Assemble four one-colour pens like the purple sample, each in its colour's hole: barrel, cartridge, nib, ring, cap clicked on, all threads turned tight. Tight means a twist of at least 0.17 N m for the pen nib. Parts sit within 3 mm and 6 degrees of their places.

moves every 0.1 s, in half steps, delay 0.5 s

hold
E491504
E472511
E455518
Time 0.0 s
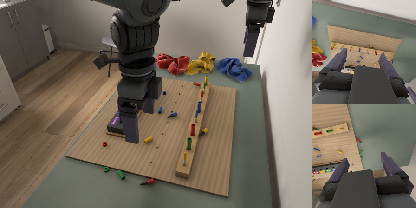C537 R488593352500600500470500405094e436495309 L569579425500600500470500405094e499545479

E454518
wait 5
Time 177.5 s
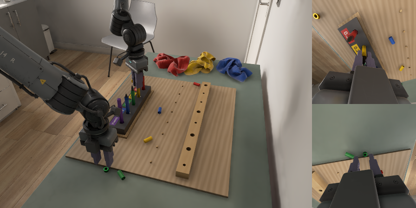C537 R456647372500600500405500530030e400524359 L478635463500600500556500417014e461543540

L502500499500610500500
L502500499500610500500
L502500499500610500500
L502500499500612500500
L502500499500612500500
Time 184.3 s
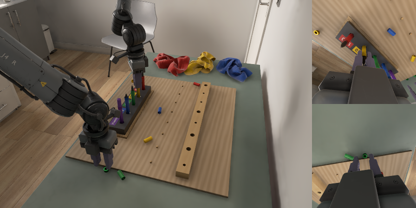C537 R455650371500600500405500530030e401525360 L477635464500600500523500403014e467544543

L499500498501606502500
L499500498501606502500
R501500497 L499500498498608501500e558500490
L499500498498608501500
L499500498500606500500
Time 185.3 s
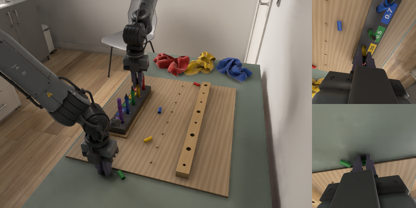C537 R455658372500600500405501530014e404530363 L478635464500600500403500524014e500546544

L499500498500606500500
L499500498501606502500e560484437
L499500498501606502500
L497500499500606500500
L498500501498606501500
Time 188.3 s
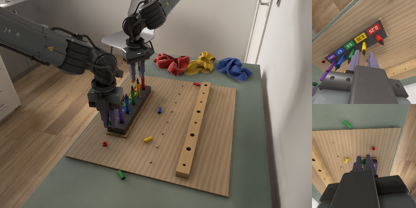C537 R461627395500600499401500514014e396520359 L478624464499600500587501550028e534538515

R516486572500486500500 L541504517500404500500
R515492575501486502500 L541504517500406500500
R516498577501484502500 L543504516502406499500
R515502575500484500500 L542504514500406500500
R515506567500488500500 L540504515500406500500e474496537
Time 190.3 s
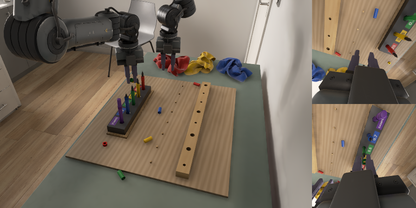C537 R473620447501600499402500478014e437546368 L510622476500600500401500512028e513538552

R500518500
R500510500
R502504499
hold
hold
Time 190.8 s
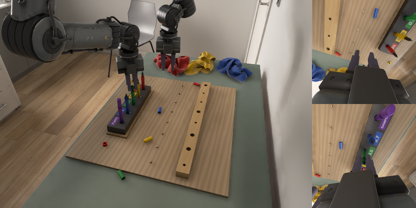C537 R473629447501600500402501478014e434546371 L510622476500600500401500512028e513538552

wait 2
R500490500
R500476500
R500464500
R502452499500498500500 L499498498
R507428489506490498500 L496496489
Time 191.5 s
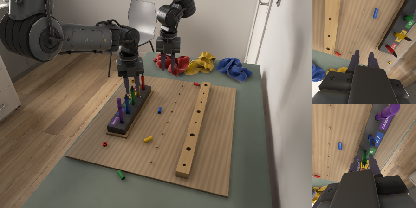C537 R473631447501600500402501478028e433546372 L510622476500600500401500512028e513538552

R512412479511484495500 L493496477
R516438472515478493500 L490506468
R521476473517474493500e403468497 L490516468
R518494471516474491500e389466520 L489522470
R521496466517474488500e397468539 L490522468
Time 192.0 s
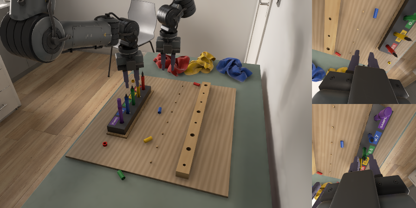C537 R473623447502600500402502478028e435546369 L509622476500600500401500512028e513539552

R522498464519472488500e413472550 L490526461
R527504454520466483500e446482542 L484536450
R529508447523462480500e483492507 L483542438
R530508442526458477500 L481546433
R538508436530452468500 L480552431
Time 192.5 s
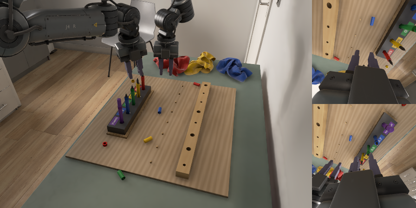C537 R479610441507599515410512459028e417538365 L507624468500600500401500512028e512542545

R543508430532448461500 L482552436
R539506431530454461500 L486542456
R535508445525464465500 L493530477498498501500
R525514467517478474500 L496516495
R513514481510488484500 L500504500500500500500
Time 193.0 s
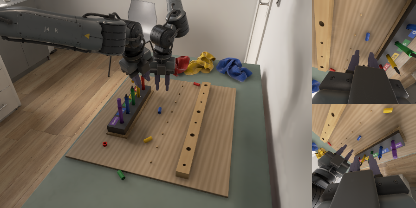C537 R486611428514591539432538437028e406534368 L503635453500600500401500512028e514546530

R504508492
hold
hold
hold
hold
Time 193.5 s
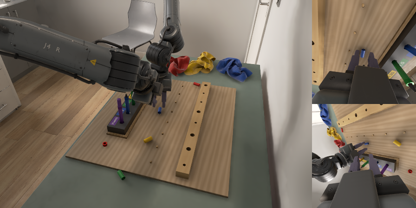C537 R496613412521572566475569432028e416531353 L499645443500600500401500511028e513548518

L500512500
L501524502
L503530501
L503534501
L500534500
L497526499500500500472
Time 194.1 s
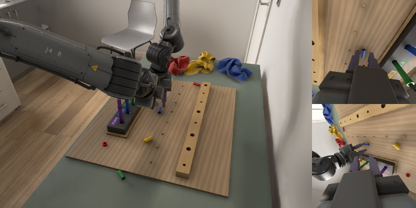C537 R496614411522571567479571433028e417531352 L500645443500600500401500511028e514548518

L498518501
L500512500
hold
L500500500
hold
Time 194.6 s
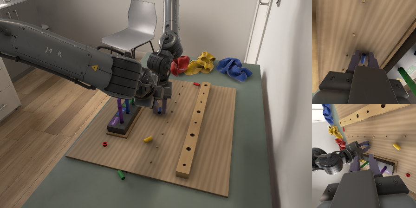C537 R496614411522571567479571433028e417531352 L500654443500600500401500511028e514548514

hold
hold
R501494502 L500486500
R501488504500498500500 L501472502500496500500
R507482510500494500500 L506460513496480499500
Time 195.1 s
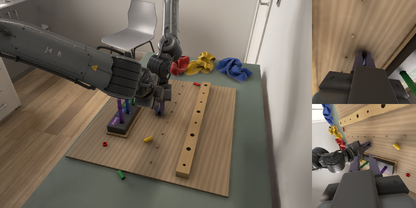C537 R496614411522571567479571433028e417531352 L500656443500600500401500511013e513548512

R514480519498490501500 L512452526490460501500e501494575
R521482533498486501500 L519454542484436503500e493490599
R526486542500482500500 L523462547481420506500e480486609
R528488550500478500500 L521470548480414508500
R531488553500474500500 L521474542479412513500
R530488549500476500500 L521474535478412515500
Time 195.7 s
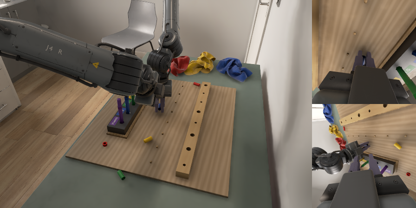C537 R497612412520571568480571432028e417531352 L500651444500600499400500505013e513548518

R528490544500480500500 L520476531477412520500e450478568
R520496536501484502500 L515476522476414524500e450480555
R516500531502488499500e543510510 L515474514477414526500e446482542
R507504523502492499500e529502499 L510474505478414530500e444486530
R502506514e517500495 L505476496477416534500e445490519
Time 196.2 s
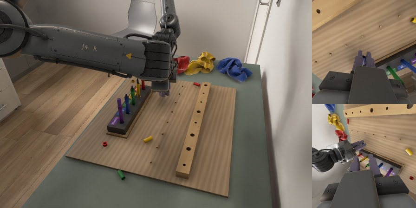C537 R504608424507571570493570429028e432538354 L506640455500598481423488437013e506544545

L503476489477420539500
L503474482477422541500
L500474473476422545500
R500500500 L497474465478424549500
L496472459476426551500e450506474
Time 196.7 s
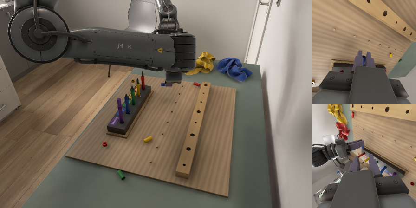C537 R509607433497571571503571429028e445542357 L510633461502592461500461408013e491539559

L494472456476430551500
L495474458480440548500
L495476458482452543500e440508448
L496480466489466531500e438506442
L495486476493480519500e452502452
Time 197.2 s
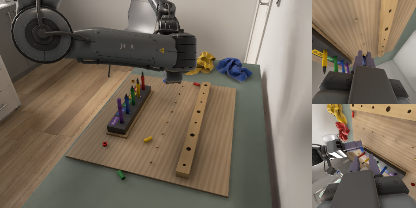C537 R509608434497571571503571430028e446542357 L511626455502582443577462448013e475539558

L499492490496492508500e475502474
hold
L500500500500500500500
hold
R500502500
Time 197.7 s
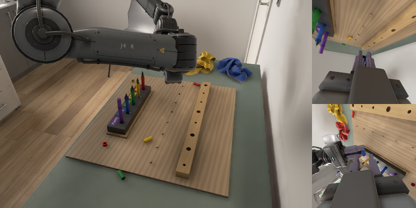C537 R509608434497571571503571430028e446542357 L509619444503572430600496500013e460541545

R500506506498500501500
R498512515
R500516519498500501500
R498518520
R499518517
R498516515499500498471
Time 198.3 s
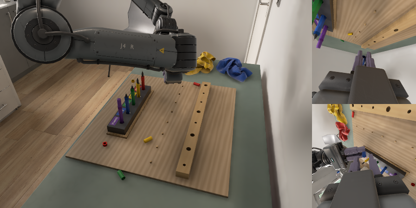C537 R509608434497571571503571430028e446542357 L509618442503570429600500504013e457541542

R499510511
R499506504
R501504502
hold
hold
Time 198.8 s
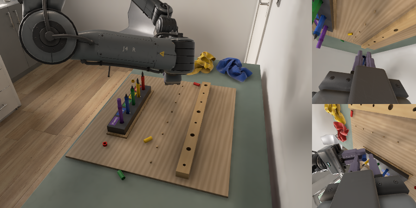C537 R509612439497571570503570429028e447544360 L509618442503571429600500504013e457541542

hold
hold
hold
L500500500500500500515
hold
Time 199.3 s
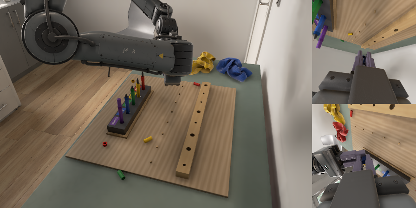C537 R509614440497572570503570428013e447544362 L509618442503571429600500504013e457541542

hold
hold
hold
hold
hold
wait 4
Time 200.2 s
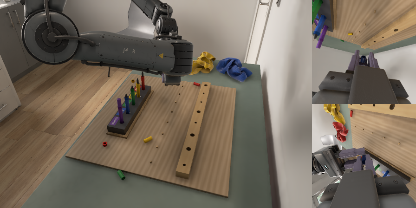C537 R509614440497572570503570428012e447544362 L509618442503571429600500504028e457541542

hold
R501494496 L500500508e493496498
R500486487 L500500525e480492498
R496480480497498499500 L492498547503500501503e472482511
R486478475492494496500 L481492567509498501500e468472533
R473482479485488492500 L465486582518496503500
R454492487477482486500 L448484590527496506500
R442502495471478482500 L438490591533494506500
R439508498469476480500 L434500590537492505500
R435510501467474483500 L434514590537494505500
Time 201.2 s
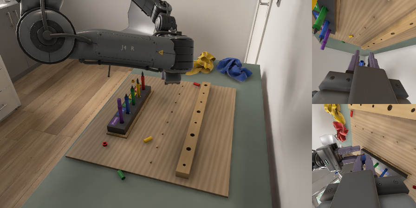C537 R508610437497573568505568427012e446543360 L508617450503572430600500505028e453539543

R435510501466472484500 L436528589535494506500e460446519
R437510501464470486500 L438544584535492504500e469458510
R436510503465470490500 L439556580535492504500e477474499
R440510502468472491500 L444566576532494502500e485490492
R446510500470474493500 L447572573530494501500e492502488
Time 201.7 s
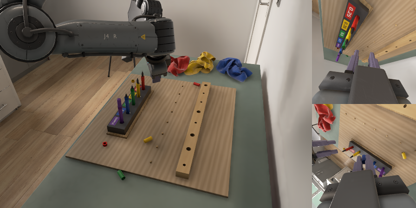C537 R494610434498588548529546416012e439540355 L492615475502589454599503511031e439524554

R454508500473476494500 L453570563526494502500e499512484
R460510500478480496500 L464564551521494502500e503518482
R473512500485486498500 L474552537517496501500
R483514499492492500500 L484538522511498501500
R492510500496496501500 L493524511
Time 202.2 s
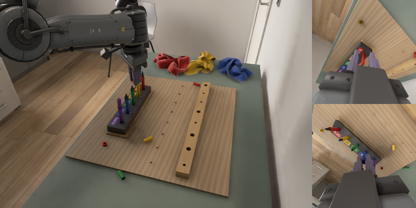C537 R477612435499599517556514418012e434540356 L476630498501599484598502518031e431514556

L497510505
R500502500
hold
hold
hold
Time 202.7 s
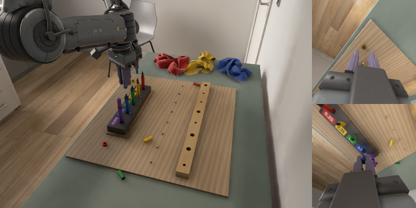C537 R468616435500600501568501426012e441540355 L468644509500600500598500522031e432518552

R498508501 L500512500
R500518500 L500524500
R501526497 L500532500
R500528500500500500500 L498534501
R500524500 L500532500
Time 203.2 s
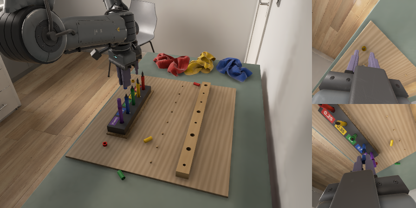C537 R468616435500600501568501426012e441540355 L468645509500600500598500522031e432519551

R500520500 L500526500502500499469
R500514500 L500518500e511512496
R500510500 L498512501
R499514503
R500518500
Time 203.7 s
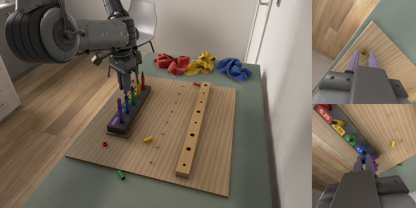C537 R468622435501600501568500426012e448540354 L467653509500600500598500522031e434523548

R500520500
R499528498 L500500500
R497528497
R496524495
R496510495
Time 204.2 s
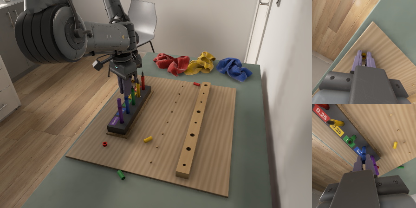C537 R469625435501600501568500426012e452540353 L467656509500600501598500522015e436526547

R496498495
R497486497
R497476499
R497480499
R499486498
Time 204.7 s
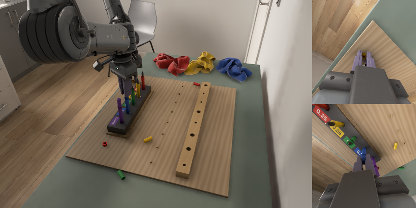C537 R469626435501600501568500426013e453540354 L468656509500600500598500522014e436526547

hold
hold
hold
R497508499 L499486498
R497516499498500501514 L499472498
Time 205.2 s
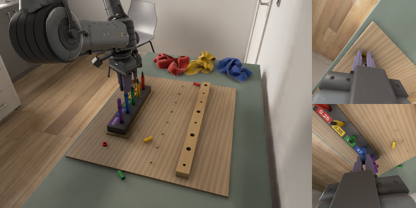C537 R469622435501600501568500426012e450540353 L467656509500600501598500522014e436526547

R497518499 L501466496
R497516499 L501462491500502500500
R499510498 L504458480500506500500
L506454471500508500500
L510454459500508500500e500494508
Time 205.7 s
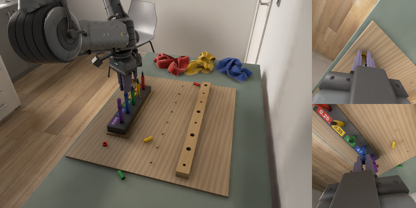C537 R469623435501600501568500426012e449540353 L467654509500600500598500522014e435525547

R500496500 L510454453500510500500
R500480500 L512454450500512500500
R499458498500502500495 L511456448500512500500
R500438485500512500500 L511458448500510500500
R501432464500526500500 L511458448500510500500
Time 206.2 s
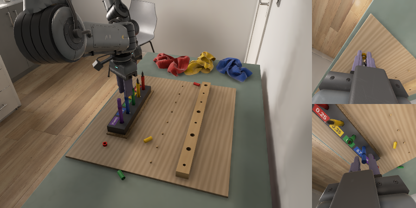C537 R468625435501600501568500426026e451540353 L469642504500600500598500517014e432520550

R501468430500546500500 L510456446500512500500
R502512405498564501500e477448432 L512456446500512500500e524534482
R509538395498572501500e494444428 L514458445500512500500
R506550400500572500500e485446444 L514458450502512499500
R502556401500570500500e477454459 L509460449502510499500
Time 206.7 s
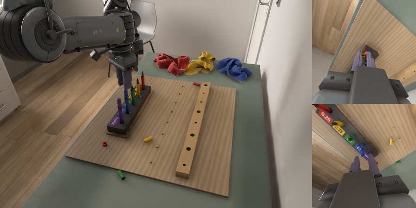C537 R469615433501600501563501422026e441539353 L472629490500600500600500507014e433522549

R502556401500570500500 L511464448500510500500e504530432
R504554400500570500500 L512482452501510502500e487516424
R502554401500568500500 L510502457503510501500e482504430
R502554401499568498500 L506518471502508499500e481496453
R504554405499568498500 L502528487e488496483
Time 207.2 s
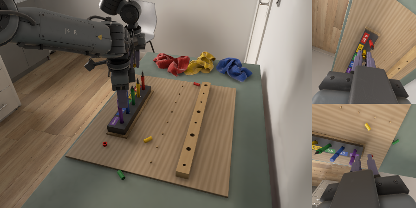C537 R469621407500600500505500400021e430527340 L475617475500600500600500495014e439531543

R503552415500560500500 L501526497
R503546428500550500500 L503520501
R502536451500536500500 L500512500
R500528473500520500500
R501516489500508500500
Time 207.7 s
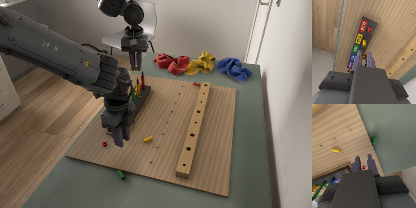C537 R470636379500600500442500419021e425519335 L477616464500600501599500487014e437534526

R501504497
hold
hold
R500512500500500500500 L501512502
R500524500 L503524501
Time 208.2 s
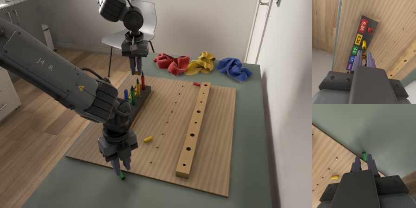C537 R471647364500600500417500445021e424521337 L477620463500600501599500487014e437534525

R501532502 L501532502
R500534500 L500534500
R500532500 L500530500
R500526500500500500478 L500524500500500500515
R500518500 L500518500
R500512500 L499512498
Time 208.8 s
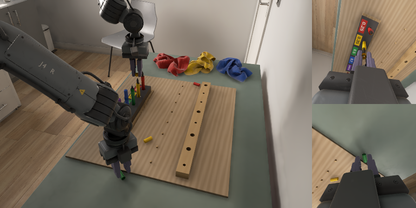C537 R471650364500600500416500445021e424523339 L478623464500600501599500487014e437534525

hold
hold
hold
R500488500 L501488502
R503472503500502500500 L501476502e504502511
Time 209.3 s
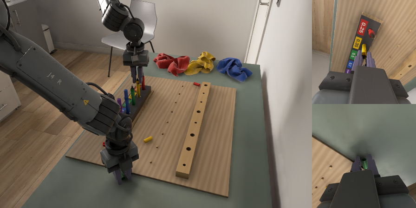C537 R471658364500600500417500445021e426528343 L478630464500600501599500487014e437535524

R510456520506506500500e495478478 L499466498
R523444545513510500500 L503454497498504501500
R536444575521514502500 L515446495489520499500
R546450599528518504500 L529446493480536496500
R548460598529518506500 L535462491475544495500
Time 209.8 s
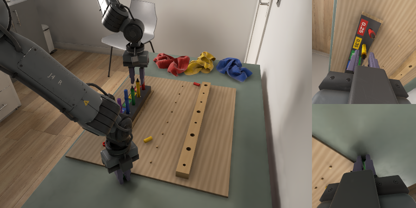C537 R471657364500600500417500445012e426528343 L478630464500600501599500487029e437534524

R541468584525516507500 L538478488475546493500
R539472578523514505500 L538486486474546489500
R540472580523514505500e526526521 L536488487473546487500
R538470582525516507500 L536488487472548484500e480478508
R544466587525516507500 L541486485469550480500e496492508
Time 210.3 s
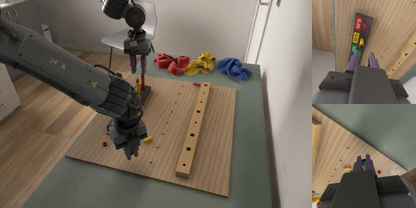C537 R478643380500599515411507455012e426526341 L481617463501600492596497473029e439534532

R548462598528516510500 L546484486465556475500e521510514
R554458607531518511500 L548484487463558470500e548524531
R555458609531518513500 L548484485465554467500
R549458602529516514500 L543486484469548468500
R545460591527514513500 L538490486471540469500
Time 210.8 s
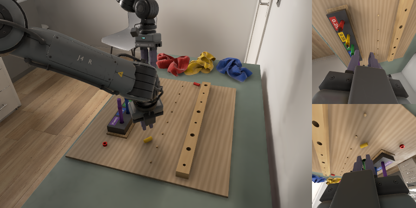C537 R490634403498593538405510471012e432534348 L492612459502595468574476436029e435528541

R533468571519510509500 L527496485478528477500
R519476548512506505500 L517502486487516485500
R508486527505502503500 L509504489493508492500
R503494510503500501500
hold
